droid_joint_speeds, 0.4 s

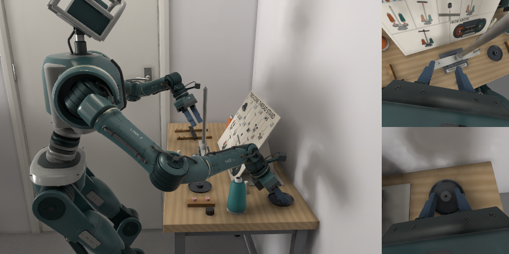R joints 50 38 -57 74 35 -54 -139, 652 -291 19, 62 -4 -78, -7 -100 0, 44. L joints 46 48 -46 122 -121 77 17, 467 142 154, 43 -37 -83, -65 -76 0, 50. Torso joints 353. Base. Camera 126 -1149 594, 22 92 -33, 97 -23 1

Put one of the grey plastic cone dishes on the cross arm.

[0.00, 0.00, 0.00, 0.00, 0.00, 0.00, 0.00, 0.99, 0.00, 0.00, 0.00, 0.00, 0.00, 0.00, 0.00, 0.54, 0.000, 0.000, 0.000, 0.000]
